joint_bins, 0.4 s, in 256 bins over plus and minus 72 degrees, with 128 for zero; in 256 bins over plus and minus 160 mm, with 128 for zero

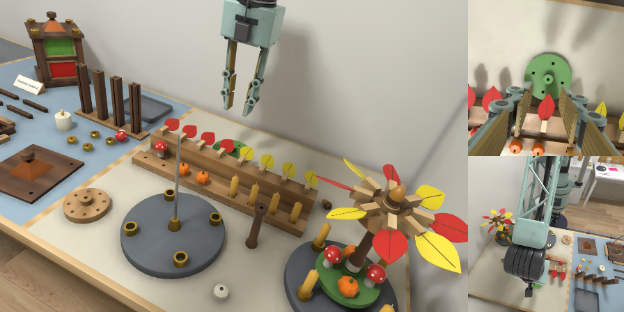R joints -1 52 70 0 58 1, 993 17 164, 0 0 -100, 0 -100 0, 43. Torso joints 119. Camera 303 -232 512, 77 26 -58, 42 -90 15

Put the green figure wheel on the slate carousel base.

128 128 128 128 128 128 62 99
